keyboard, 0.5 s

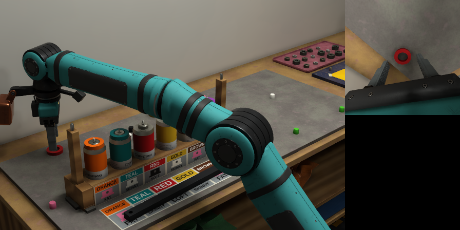R -330 687 1243, 0 100 0, 16 0 -99, 67. Base. Camera 738, 0 44 90, 100 1 0

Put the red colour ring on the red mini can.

> f17 s1
